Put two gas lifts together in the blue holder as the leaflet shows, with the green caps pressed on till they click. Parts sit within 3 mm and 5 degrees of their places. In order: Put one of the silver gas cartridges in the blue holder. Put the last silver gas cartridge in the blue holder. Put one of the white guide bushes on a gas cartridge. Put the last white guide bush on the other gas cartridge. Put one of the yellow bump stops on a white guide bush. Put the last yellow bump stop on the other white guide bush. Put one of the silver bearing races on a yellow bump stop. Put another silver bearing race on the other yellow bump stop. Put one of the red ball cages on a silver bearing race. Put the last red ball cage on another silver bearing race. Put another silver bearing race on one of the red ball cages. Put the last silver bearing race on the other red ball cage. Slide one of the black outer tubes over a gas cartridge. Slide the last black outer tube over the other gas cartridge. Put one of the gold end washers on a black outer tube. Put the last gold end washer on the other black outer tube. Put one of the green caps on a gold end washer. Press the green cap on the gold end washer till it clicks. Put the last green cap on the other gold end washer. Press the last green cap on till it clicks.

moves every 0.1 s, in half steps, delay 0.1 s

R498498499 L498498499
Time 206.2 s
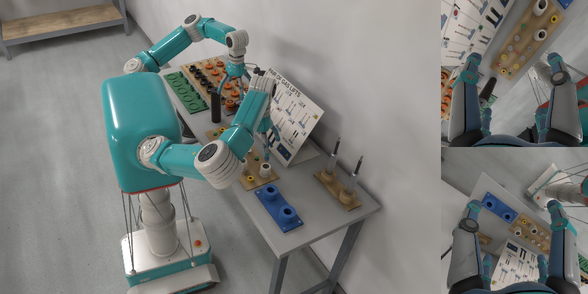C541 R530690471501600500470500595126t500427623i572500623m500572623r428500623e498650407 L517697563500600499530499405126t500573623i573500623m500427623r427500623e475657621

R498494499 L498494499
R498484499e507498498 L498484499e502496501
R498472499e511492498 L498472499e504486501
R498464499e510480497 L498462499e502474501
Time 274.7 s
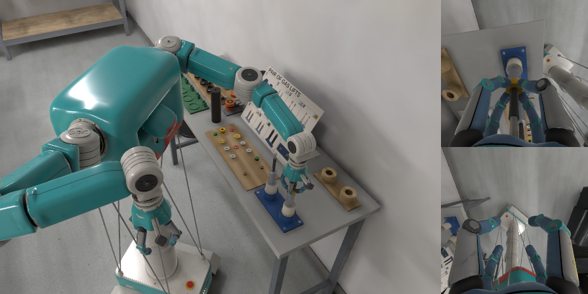C541 R463668369501600500408501540062t500462623i538500623m500538623r462500623e393623347 L562733456500600499454499411021t500516623i517500622m500482623r483500623e524662516

Lt500503500i503500500m500497500r497500500
Lt500503499i504500499m500496499r496500499
Lt500507500i507500500m500493500r493500500
Lm500494500r494500500
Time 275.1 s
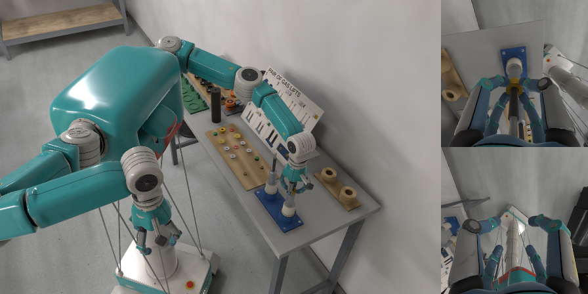C541 R463668369501600500408501540062t500462623i538500623m500538623r462500623e393623347 L562733456500600499454499411027t500520623i520500623m500480623r480500623e524662517

hold
hold
Lt500501500
L500484500t500501500i501500500r499500500
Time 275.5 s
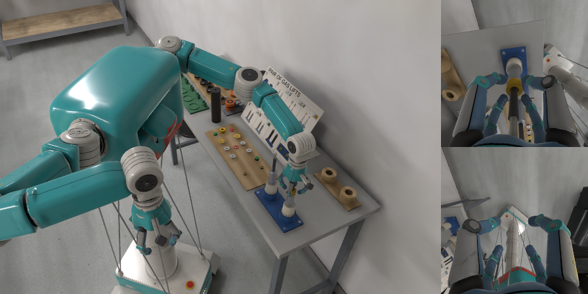C541 R463668369501600500408501540062t500462623i538500623m500538623r462500623e393623347 L562733456500600499454499411038t500526623i526500623m500474623r474500623e524662517

L500462500
L498438499
L497422501
L497418501
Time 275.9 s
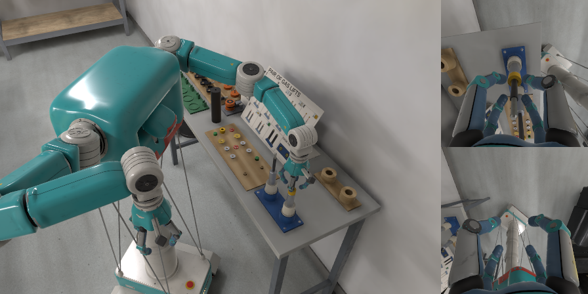C541 R463668369501600500408501540062t500462623i538500623m500538623r462500623e394623347 L562724456500600499454499411039t500526623i526500623m500474623r474500623e526658518

L499424502
L493436512
L485450531
L474466559
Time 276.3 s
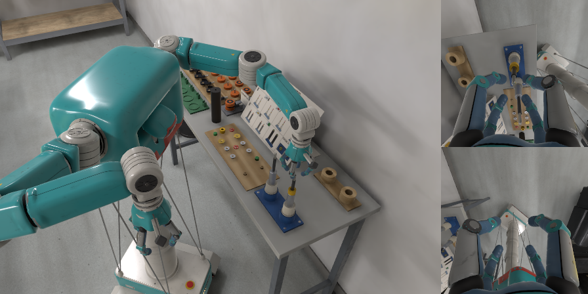C541 R463668369501600500408501540062t500462623i538500623m500538623r462500623e394623347 L561709458500600499454500411040t500527623i526500623m500474623r474500623e528649522

L466480581500498500500
L459494596
L455502599501498503500
L456510597501498503500
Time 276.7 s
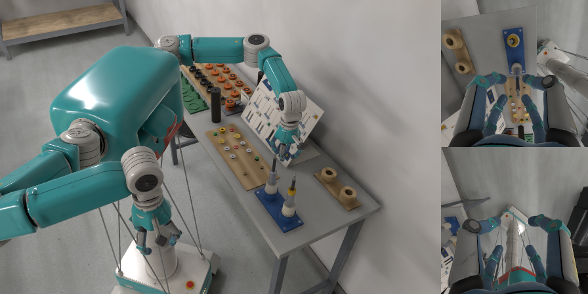C541 R463668369501600500408501540062t500462623i538500623m500538623r462500623e394623347 L554706476501600499455500411040t500527623i526500623m500474623r474500623e533644543

L457516595
L456520597500496500500
L456522597
L457526593501498503500
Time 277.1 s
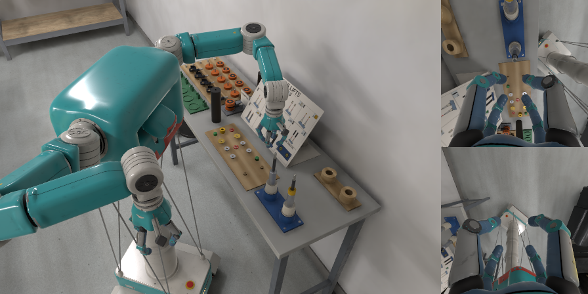C541 R463668369501600500408501540062t500462623i538500623m500538623r462500623e394623347 L545710497501600499457500410040t500527623i526500623m500474623r474500623e532643565

L458530591501498503500
L458534591500496500500
L458536591
L459540589502498501500
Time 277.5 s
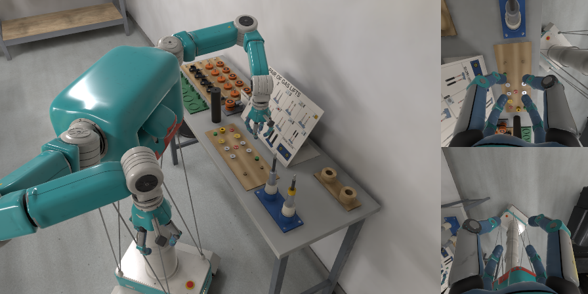C541 R463668369501600500408501540062t500462623i538500623m500538623r462500623e394623347 L536717517501600499459500409040t500527623i526500623m500474623r474500623e525644584

L459542587501498503500
L460544586499496502500
L462548586e450496561
L463550584500498500500
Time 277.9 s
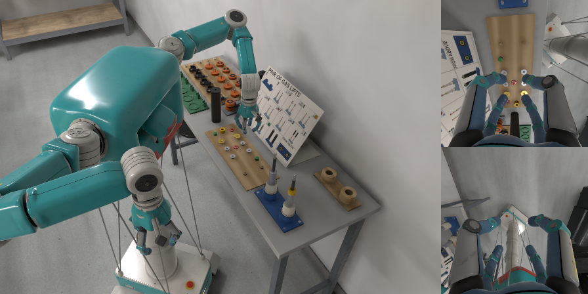C541 R463668369501600500408501540062t500462623i538500623m500538623r462500623e394623347 L527727536500600499461499408040t500527623i526500623m500474623r474500623e515645600

L462550582500498500500
L462552582
L462554582500498500500
L462556582500496500500
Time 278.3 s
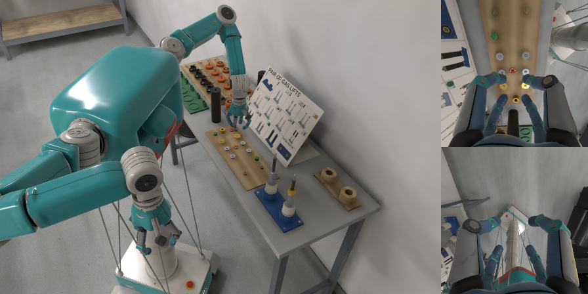C541 R463668369501600500408501540062t500462623i538500623m500538623r462500623e394623347 L519739554500600499462499407040t500527623i526500623m500474623r474500623e504645612

L462556580
L464556581
L462554582500498500500
L463550578
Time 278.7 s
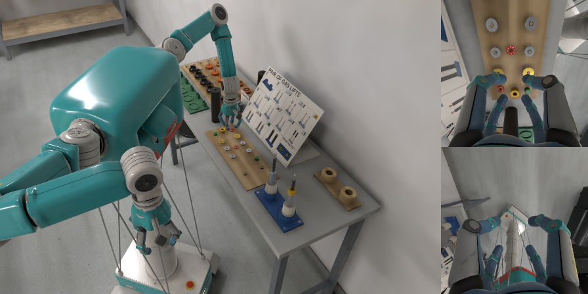C541 R463668369501600500408501540062t500462623i538500623m500538623r462500623e394623347 L511752572500600499464499407040t500527623i526500623m500474623r474500623e495645618

L466544570500498500500
L474534559
L482522543
L488512526
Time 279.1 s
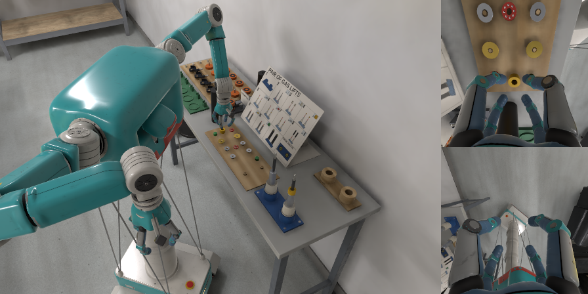C541 R463668369501600500408501540062t500462623i538500623m500538623r462500623e393623347 L504761586500600499465499406040t500526623i526500623m500474623r474500623e490645621

L493504512
hold
hold
hold
hold
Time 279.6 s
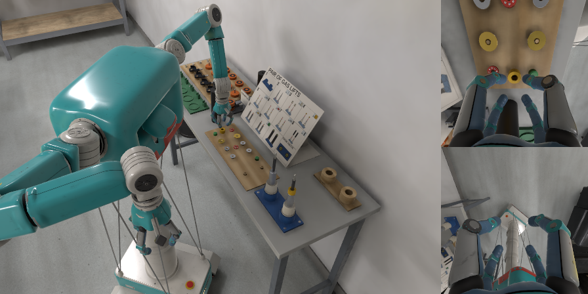C541 R463668369501600500408501540062t500462623i538500623m500538623r462500623e393623347 L503762588500600499465499406040t500527623i526500623m500474623r474500623e489645622

hold
hold
L501514496
L501528496
L501532498
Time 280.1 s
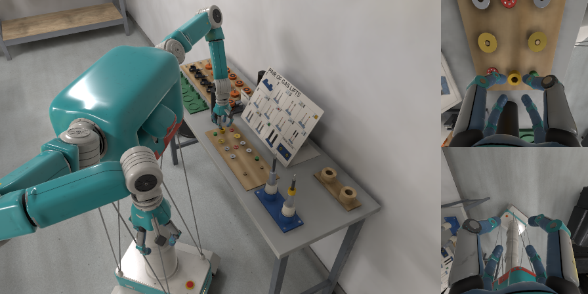C541 R463668369501600500408501540062t500462623i538500623m500538623r462500623e393623347 L503765588500600499465499406040t500527623i526500623m500474623r474500623e490647621

L501530498t500496500i496500500m500504500r504500500e517526494
L501524498t500495500i495500500m500505500r505500500e516522491
L501514498t500495500m500505500r505500500
L499506502t500495500i495500500m500505500r505500500
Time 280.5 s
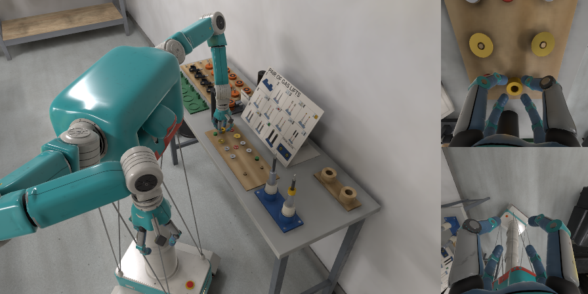C541 R463668369501600500408501540062t500462623i538500623m500538623r462500623e393623347 L504771587500600499465499406033t500523623i523500623m500477623r477500623e493652620

L499500502t500495500i495500500m500505500r505500500
Lt500495500i495500500m500505500r505500500
Lt500499500i495500500m500503500r506500500
Lt500497498i497500498m500504498r504500498
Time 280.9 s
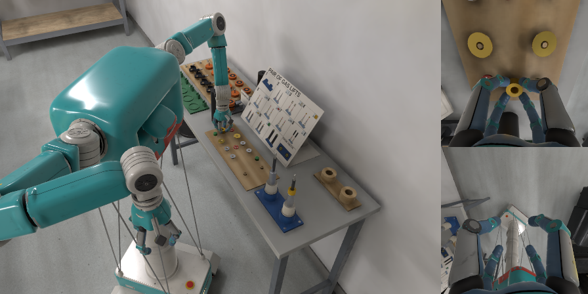C541 R463668369501600500408501540062t500462623i538500623m500538623r462500623e394623347 L504772587500600499465499406025t500519624i519500624m500480624r480500624e493653620

Lt500493497i491500496m500511495r510500495
Lt500488495i485500492m500517492r516500492
Lt500488494i483500491m500518491r517500491
Li484500492
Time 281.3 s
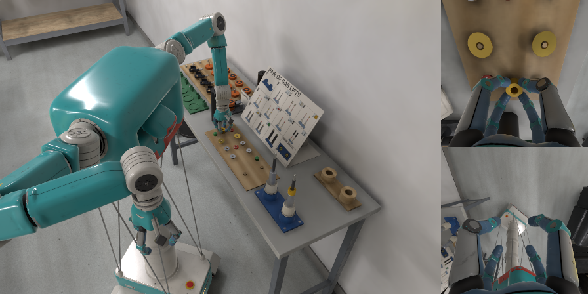C541 R463668369501600500408501540062t500462623i538500623m500538623r462500623e394623347 L504772587500600499465499406023t500517623i518500623m500481623r482500623e493653620

hold
L500494500
L500480500
L501462496
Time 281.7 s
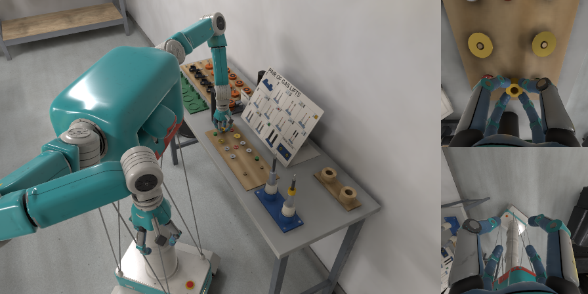C541 R463668369501600500408501540062t500462623i538500623m500538623r462500623e394623347 L504771587500600499465499406022t500517623i518500622m500482623r482500623e493653620

L508440477
L518426457
L527426438500498500500
L533434423
